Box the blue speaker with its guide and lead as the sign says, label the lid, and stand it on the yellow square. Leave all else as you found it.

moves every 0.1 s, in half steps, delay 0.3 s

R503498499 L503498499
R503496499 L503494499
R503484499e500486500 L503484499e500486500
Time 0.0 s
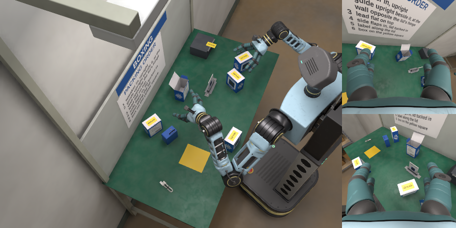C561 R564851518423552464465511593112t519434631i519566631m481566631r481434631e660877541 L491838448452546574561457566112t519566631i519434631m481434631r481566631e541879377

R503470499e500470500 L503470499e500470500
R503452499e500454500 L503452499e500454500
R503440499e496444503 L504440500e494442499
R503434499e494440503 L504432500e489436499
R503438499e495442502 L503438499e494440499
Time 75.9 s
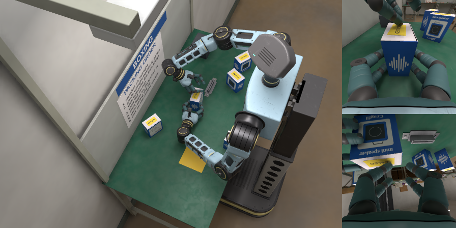C561 R509884501569572490529485594027t519480631i519522631m481523631r481477631e540819528 L501905485528526592596500471048t519532631i519468631m481468631r481532631e537866381

R506486501
R505468503t501497501e499480511
R504452505501500498500e499464515
R504446509t500501500e498454517
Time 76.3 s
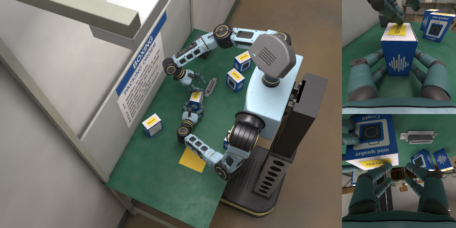C561 R509884502569572490529485594028t518478631i519522631m481523631r481477631e540818529 L501905485528526592596500471048t519532631i519468631m481468631r481532631e536866382

R505448512e499452515
R506460510e501462512
hold
R504490502
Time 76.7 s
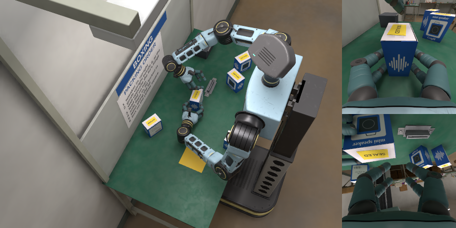C561 R510878503569572490529484594030t519476632i519522631m481523631r481477631e540813532 L501905485528526592596500471048t519532631i519468631m481468631r481532631e536866381

hold
hold
hold
hold
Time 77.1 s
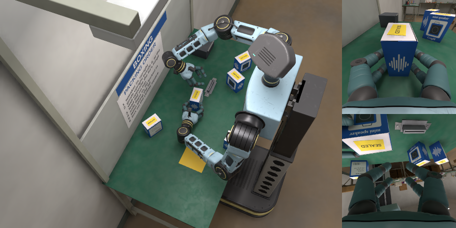C561 R510873505569571490529484594029t519477632i519522631m481523631r481477631e540808534 L501905485528526592596500471048t519532631i519468631m481468631r481532631e537866381

hold
R503500499
R504500500
hold
hold
R502500501
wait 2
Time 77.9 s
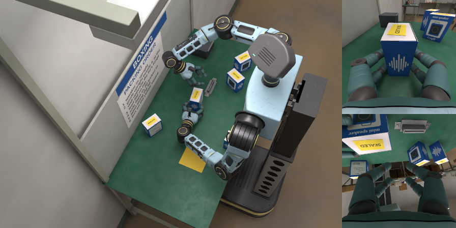C561 R511873505569571490529484594029t519477632i519522631m481523631r481477631e541808534 L501905485528526592596500471048t519532631i519468631m481468631r481532631e537866381

L502478492t500493499i500511498m500512497r500488497
L501462476t500492499i500513498m500514497r500486497
L496462439500504500500
L494474400
L493488372502508501500
L492494360502508501500
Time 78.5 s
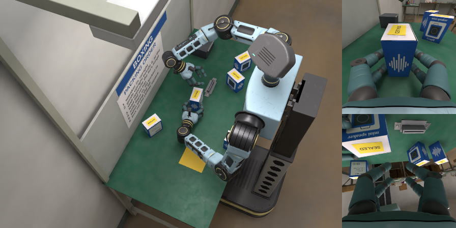C561 R510873505570571490529484594029t519477632i519522631m481523631r481477631e541808534 L501902484528526592596500471048t519532631i519468631m481468631r481532631e537866379

L491498358503508499500
L489498357501508498500
L490498355501510498500
L490498355502510501500
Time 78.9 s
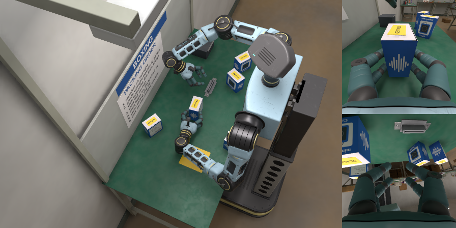C561 R510873505570571490529484594029t519477632i519522631m481523631r481477631e541808534 L500899465531527591595500468047t519532631i519468631m481468631r481532631e539863366

L490498355502510501500
L492500356502508501500
L491498358501508498500
L492498365501508498500
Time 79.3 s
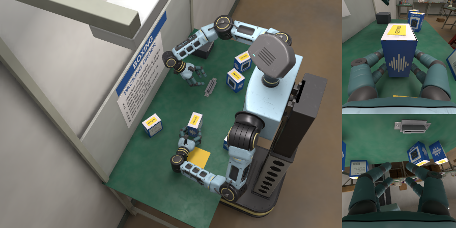C561 R510873505570571490529484594029t519477632i519522631m481523631r481477631e541808534 L498899440535526590593500464047t519532631i519468631m481468631r481532631e540858354

L492498385
L496498410500506500500
L498498444
L501498473
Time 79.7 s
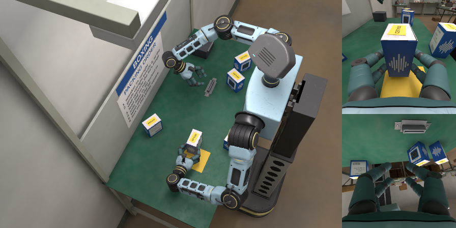C561 R510873505570571490529484594029t519477632i519522631m481523631r481477631e541808534 L496899417539526588592500460047t519532631i519468631m481468631r481532631e540852345

hold
hold
hold
hold
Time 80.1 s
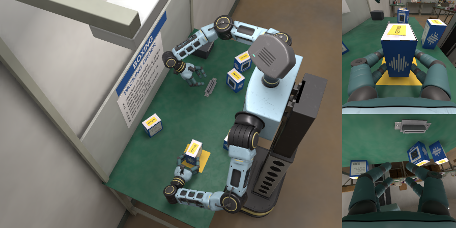C561 R510873505570571490529484594029t519477632i519522631m481523631r481477631e541808534 L495899405541526587591500458047t519532631i519468631m481468631r481532631e539849342

hold
hold
hold
L504514502
R504498502 L504528502503498499500
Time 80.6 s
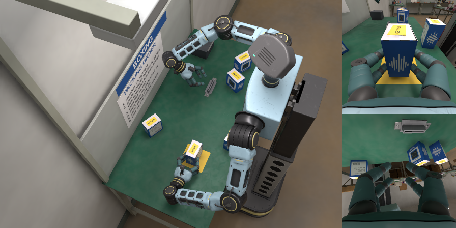C561 R510873505570571490529484594029t519477632i519522631m481523631r481477631e541808534 L495899404541526587590500457047t519532631i519468631m481468631r481532631e539849342

L504532502
L504526502
hold
hold
L502500501499500502500
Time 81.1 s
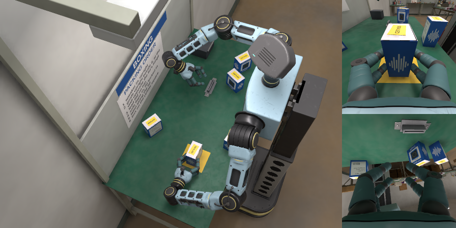C561 R510873505570571490529484594029t519477632i519522631m481523631r481477631e541808534 L495903405541525588591500458047t519532631i519468631m481468631r481532631e538851344

hold
hold
Lt500494499i500510498m500510498r500490498
Lt500498500i500503500m500503500r500497500
Lt500501500i500499500m500499500r500501500
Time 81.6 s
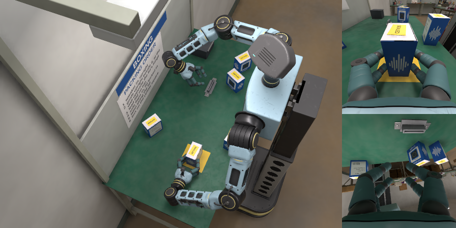C561 R510873505569571490529484594029t519477632i519522631m481523631r481477631e541808534 L495905405540525588591500458047t519532631i519468631m481468631r481532631e538852345

Lt500503500i500497500m500497500r500503500
Lt500505500i500495500m500495500r500505500
L504500502t500507500i500492500m500493500r500507500
Li500494500
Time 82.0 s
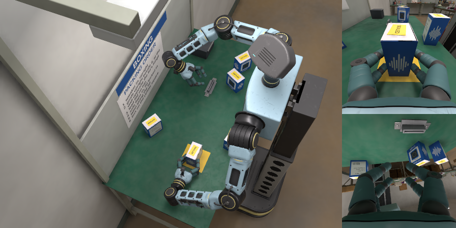C561 R510873505570571490529484594029t519477632i519522631m481523631r481477631e541808534 L495905405540525588591500458050t519533631i519467631m481467631r481533631e538851345

Lt500503500i500497500m500497500r500503500
hold
hold
L501498498
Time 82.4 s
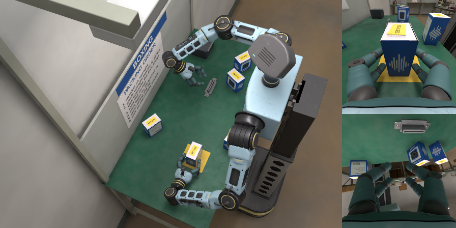C561 R510873505570571490529484594029t519477632i519522631m481523631r481477631e541808534 L495905405540526588591500458064t519540631i519460631m481460631r481540631e538852345

L493490483
L485480465
L480464449
L476446442
L475426440
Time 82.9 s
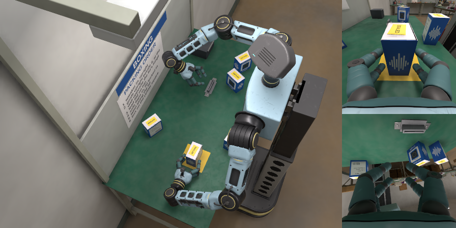C561 R510873505570571490529484594029t519477632i519522631m481523631r481477631e541808534 L494904402540526588591500458064t519540631i519460631m481460631r481540631e537851344

L477414445e494458461
L483416455e494458463
L486426466
L492452480
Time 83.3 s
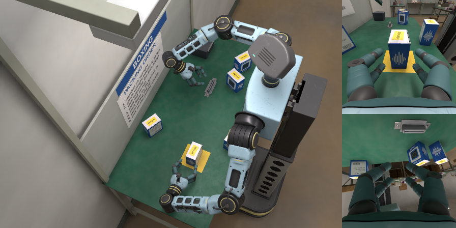C561 R510873505570571490529484594029t519477632i519522631m481523631r481477631e541808534 L490895393540526588591500458064t519540631i519460631m481460631r481540631e536847340

hold
L501490498
hold
hold
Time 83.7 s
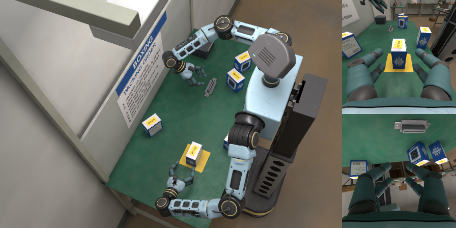C561 R510873505570571490529484594029t519477632i519522631m481523631r481477631e541808534 L487884388540526588591500458064t519540631i519460631m481460631r481540631e536841335

hold
hold
hold
hold
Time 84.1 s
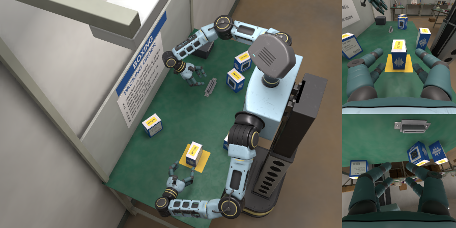C561 R510873505570571490529484594029t519477632i519522631m481523631r481477631e541808534 L487883388540526588591500458064t519540631i519460631m481460631r481540631e536841335

hold
hold
hold
hold
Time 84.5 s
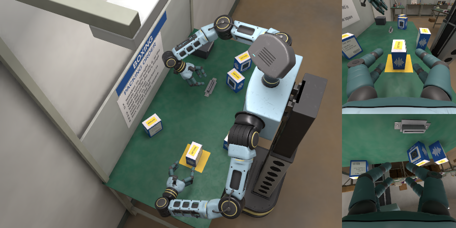C561 R510873505570571490529484594029t519477632i519522631m481523631r481477631e541808534 L487884388540526588591500458064t519540631i519460631m481460631r481540631e536841335

hold
hold
hold
hold
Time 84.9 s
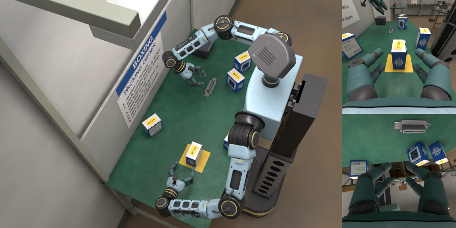C561 R510873505570571490529484594029t519477632i519522631m481523631r481477631e541808534 L487884388540526588591500458064t519540631i519460631m481460631r481540631e536841335

done
